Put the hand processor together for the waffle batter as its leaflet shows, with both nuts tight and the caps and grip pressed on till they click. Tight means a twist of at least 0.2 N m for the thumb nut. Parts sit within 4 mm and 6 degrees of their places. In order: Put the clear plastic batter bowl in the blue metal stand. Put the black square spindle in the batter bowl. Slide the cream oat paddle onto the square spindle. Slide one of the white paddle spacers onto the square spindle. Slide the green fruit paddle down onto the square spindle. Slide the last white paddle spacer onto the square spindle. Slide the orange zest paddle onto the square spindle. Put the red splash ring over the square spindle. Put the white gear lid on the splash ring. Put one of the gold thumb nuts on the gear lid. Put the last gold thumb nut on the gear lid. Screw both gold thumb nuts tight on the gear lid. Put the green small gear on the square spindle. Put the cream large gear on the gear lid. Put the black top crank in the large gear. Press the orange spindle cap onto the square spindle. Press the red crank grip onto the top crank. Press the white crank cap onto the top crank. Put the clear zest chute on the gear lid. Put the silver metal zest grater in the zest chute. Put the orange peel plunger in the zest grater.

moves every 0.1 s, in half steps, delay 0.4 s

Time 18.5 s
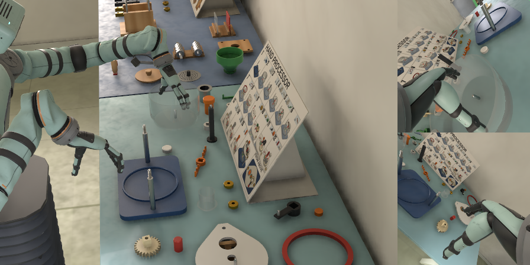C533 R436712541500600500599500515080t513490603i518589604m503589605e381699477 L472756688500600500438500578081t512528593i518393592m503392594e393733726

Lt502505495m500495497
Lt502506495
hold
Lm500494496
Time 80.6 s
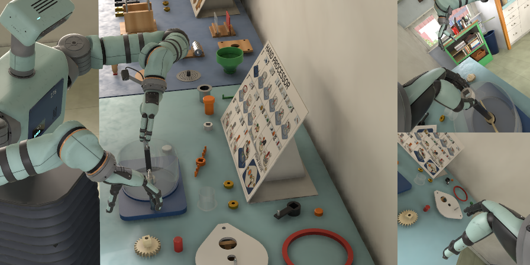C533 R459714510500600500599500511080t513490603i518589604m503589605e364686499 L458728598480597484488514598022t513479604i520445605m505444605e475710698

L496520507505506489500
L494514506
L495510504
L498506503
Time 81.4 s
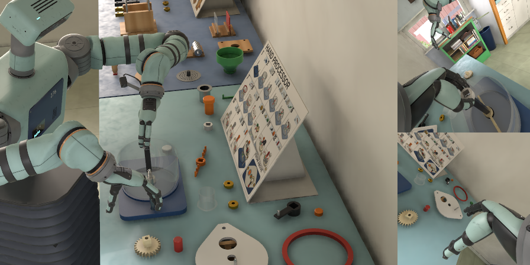C533 R459714510500600500599500511080t513490603i518589604m503589605e364686499 L457734599487598487493512599022t513479604i520445605m505444605e475712697

L504498498506500506500
L503498499510500514500
L503498499513500516500
L502502501513500516500
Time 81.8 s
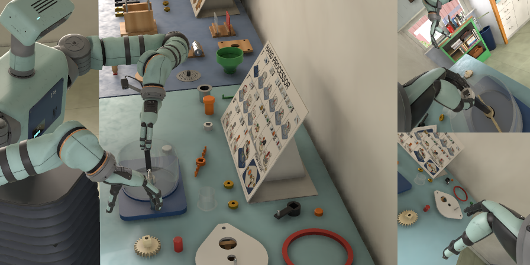C533 R459714510500600500599500511080t513490603i518589604m503589605e364686499 L458734598487598487493512599022t513479604i520445605m505444605e475712697

L499502502510500514500
L499502502506500509500
L498502503504500505500
hold
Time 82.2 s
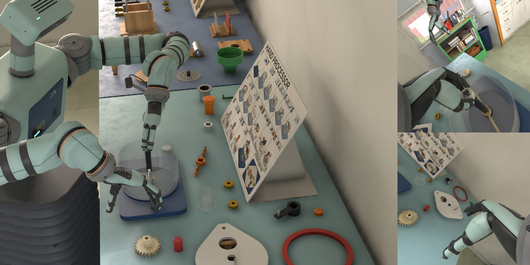C533 R459714510500600500599500511080t513490603i518589604m503589605e364686499 L459735597477597495493503600022t513479604i520445605m505444605e476711693

hold
hold
hold
hold
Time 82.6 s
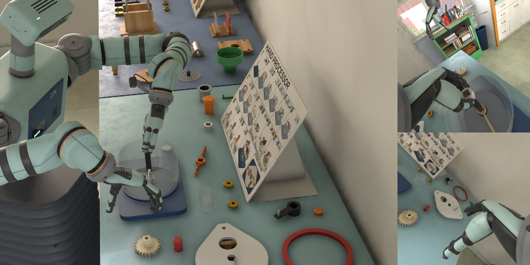C533 R459714510500600500599500511080t513490603i518589604m503589605e364686499 L459735598470596500493498600022t513479604i520445605m505444605e476711692

L499498504
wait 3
L498514503498494499500t500491498i500504499m500505499
L496534502497488498500t500492498m500504499
L498546503495490504500t500493499i500503500
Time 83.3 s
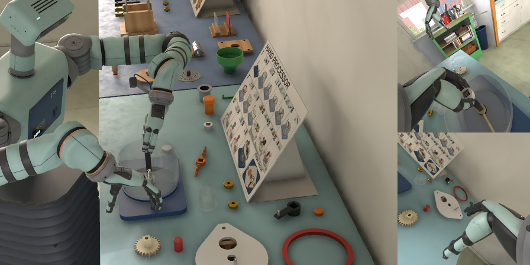C533 R459714510500600500599500511080t513490603i518589604m503589605e364686499 L459736598470596500493498600022t513479604i520445605m505444605e476711693

L499552504496496509500t500494499m500504499
L501546503498500511500
L501534503t501494499m500503499
L499522502498500503500
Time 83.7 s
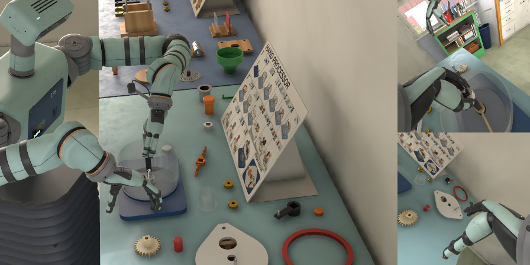C533 R459714510500600500599500511080t513490603i518589604m503589605e364686499 L458743598470595496487500599022t512479604i520445605m505443605e475715695

L498516503499500502500t501495499
L498512503i499502499
L499510502
hold
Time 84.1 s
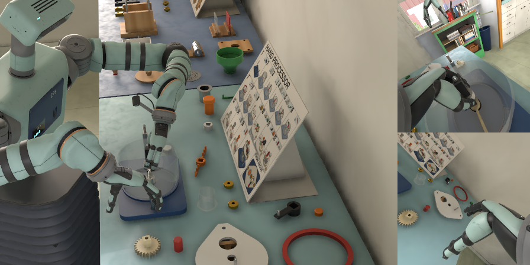C533 R459714510500600500599500511080t513490603i518589604m503589605e364686499 L459751598465593495487501599022t512479604i520445605m505443605e474722696

L498500503
hold
hold
Lt500496500m500502500
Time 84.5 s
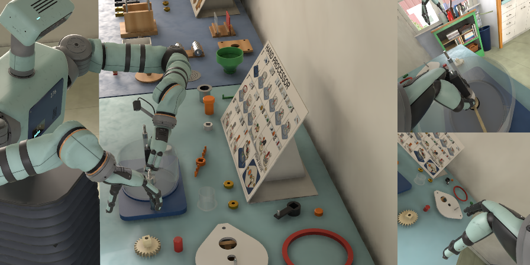C533 R459714510500600500599500511080t513490603i518589604m503589605e364686499 L459754598464593495487500599023t513479604i520444605m505443605e474724696

Lt500499500i500501500m500501500
L499496502t500501500i500499500m500499500
Lt500501500i500498500m500499500
Lt500502500i500498500m500498500
Lt500502500i500497500m500497500
Lt500506500i500494500m500494500
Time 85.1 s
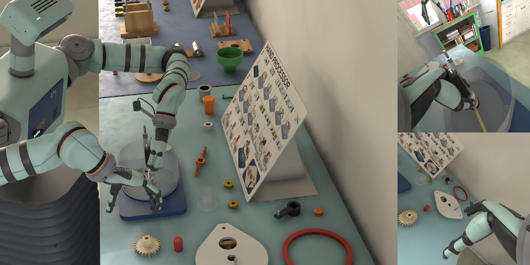C533 R459714510500600500599500511080t513490603i518589604m503589605e364686499 L459754598464593495487500599024t513480605i520444605m505443605e474724696

Li500493500m500494500
hold
hold
hold
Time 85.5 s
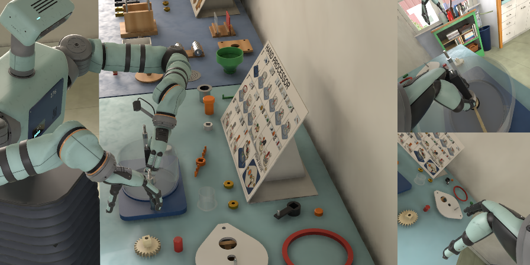C533 R459714510500600500599500511080t513490603i518589604m503589605e364686499 L459754598464593495487500599029t512482605i520441605m505440605e474724696

hold
hold
hold
L498494503
L498482503
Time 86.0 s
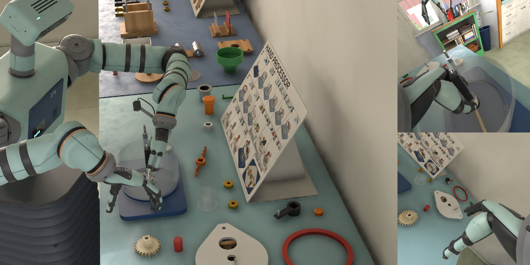C533 R459714510500600500599500511080t513490603i518589604m503589605e364686499 L459754598464593495487500599039t512487605i520435605m505435606e474724696

L499466502
L499448502
L499434502
L499430502
L499430502e504466491
L498440503
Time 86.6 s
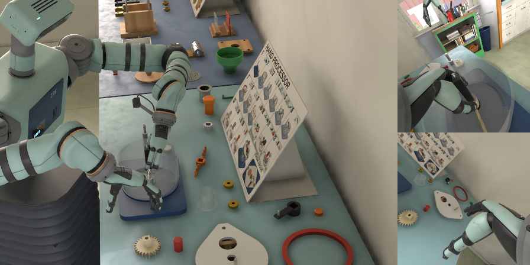C533 R459714510500600500599500511080t513490603i518589604m503589605e364686499 L459749598465593495487500599039t512487605i520435605m505435606e475720696

L498454503
L499474502
L499490502
hold
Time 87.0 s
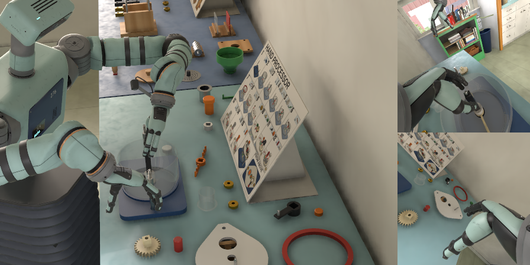C533 R459714510500600500599500511080t513490603i518589604m503589605e364686499 L458734598465593495487500599039t512487605i520435605m505435606e476711694

hold
L497482519499498497500t500503500i500497500m500496500
L495466540502496494500
L500462572501494491500i500497500
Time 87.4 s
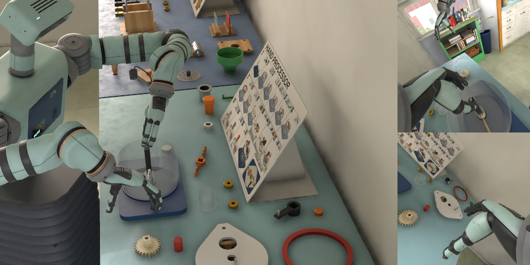C533 R459714510500600500599500511080t513490603i518589604m503589605e364686499 L458730598465593495487500599039t512487605i520435605m505435606e476709694

L508468602502492489500m500499500
L521478623502492489500
L534486629502494489500
L544492628504494491500
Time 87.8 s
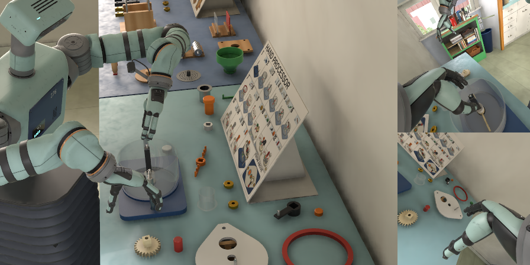C533 R459714510500600500599500511080t513490603i518589604m503589605e364686499 L458725606469595494484501599045t512489605i520432605m505431606e474704703

L550496626506494492500
L556500625504494491500
L563504622504494491500
L566506620506494492500
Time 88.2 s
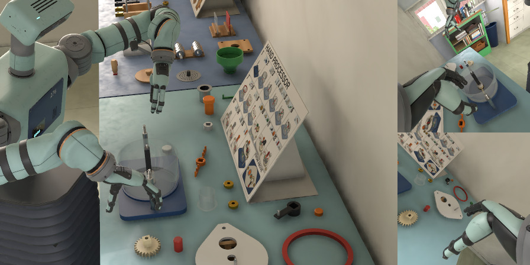C533 R459714510500600500599500511080t513490603i518589604m503589605e364686499 L466722634477597494478501598046t512490605i520431605m506431606e460700729

L570510617506494492500
L574514615504494491500
L576516612503494492500
L579522609504494493500
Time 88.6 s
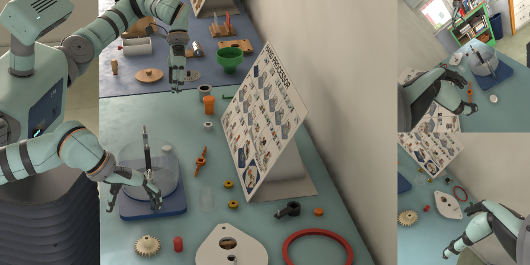C533 R459714510500600500599500511080t513490603i518589604m503589605e364686499 L479723660484599495473501596046t512490605i520431605m506431606e441693744

L581526605506496492500
L585534603506494492500
L585540599506494492500
L584550593504494491500
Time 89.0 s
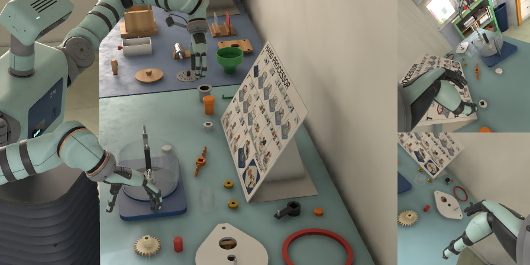C533 R459714510500600500599500511080t513490603i518589604m503589605e364686499 L496727684490599495469501595046t512490605i520431605m506431606e434689747

L581560584504494491500
L569570569506496492500
L553576550507496493500e542548473
L533568530
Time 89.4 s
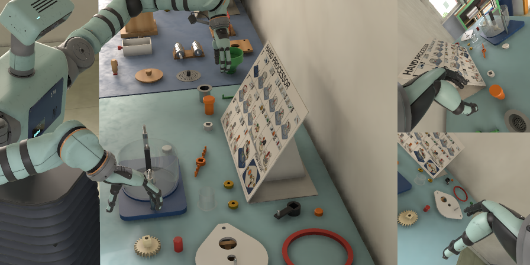C533 R459714510500600500599500511080t513490603i518589604m503589605e364686499 L516735706495600497465501594046t512490605i520431605m506431606e441699746

L515550513
L502526504
L497508501
hold
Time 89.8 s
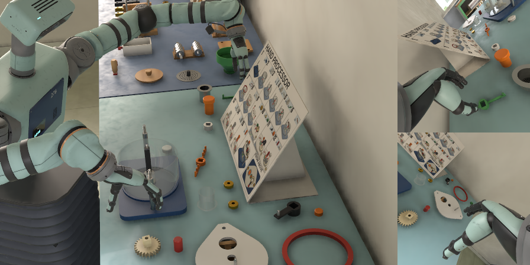C533 R459714510500600500599500511080t513490603i518589604m503589605e364686499 L528751718499600499463501593046t512490605i520431605m506431606e450709741

hold
hold
hold
L497496498
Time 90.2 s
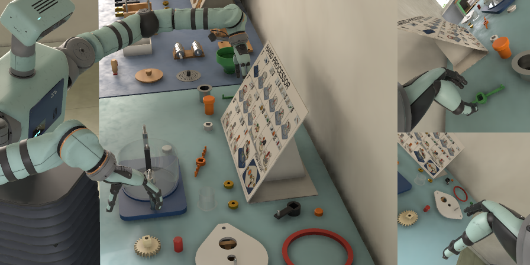C533 R459714510500600500599500511080t513490603i518589604m503589605e364686499 L529755718500600500463500593046t512490605i520431605m506431606e450711740

hold
hold
L496496499
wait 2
L497520498500498500500
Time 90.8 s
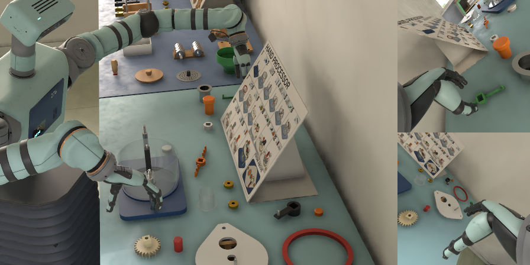C533 R459714510500600500599500511080t513490603i518589604m503589605e364686499 L529755718500600500463500593046t512490605i520431605m506431606e450711740

L495542497
L497546498
L497540501
L497532501
L496522499
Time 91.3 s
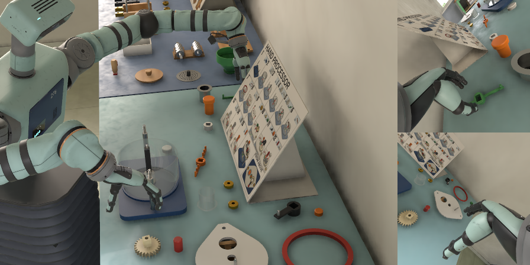C533 R459714510500600500599500511080t513490603i518589604m503589605e364686499 L528760718500600500462500593046t512490605i520431605m506431606e450713741

L497510498
hold
hold
L497496501
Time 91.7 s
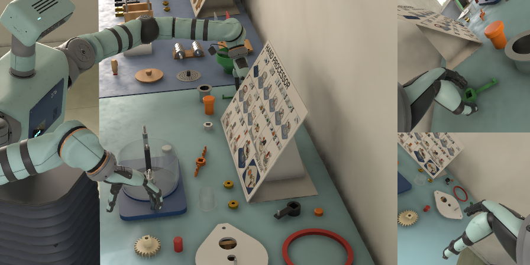C533 R459714510500600500599500511080t513490603i518589604m503589605e364686499 L528768718500600500462500593046t512490605i520431605m506431606e450717740

Lt500497500i500503500m500503500
Lt500495500i500505500m500505500
Li500505500m500505500
Lt500495500i500505500m500505500
Lt500496500i500505500m500506500
Lt500496500i500505500m500506500
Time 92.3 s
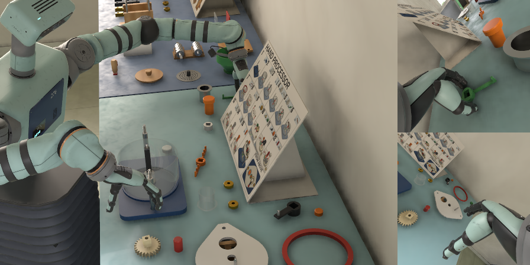C533 R459714510500600500599500511080t513490603i518589604m503589605e364686499 L528768718500600500462500593043t512488605i520433605m505433606e450717740

Lt500496500i500505500m500506500
Lt500495500i500505500m500506500
Lt500495500i500505500m500506500
Lt500500499i500505500m500501500
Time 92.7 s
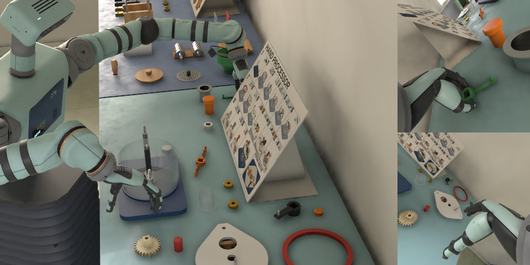C533 R459714510500600500599500511080t513490603i518589604m503589605e364686499 L528768718500600500462500593031t512483605i520439605m505440606e450717740

Lt500496499i500501500m500502499
Lt501490498i500502499m500504498
Lt501486497i499503498m500506497
Lt501490498i499503499m500505498
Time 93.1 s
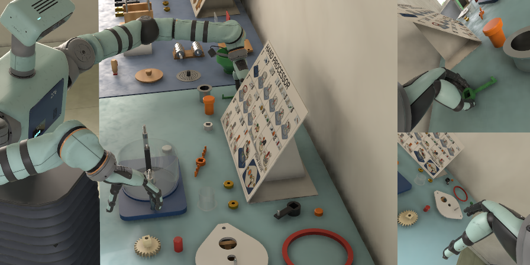C533 R459714510500600500599500511080t513490603i518589604m503589605e364686499 L528768717500600500462500593023t513481605i520444606m506445606e450717740

hold
hold
L497474501t500490498i500504499
L496448499m499506498
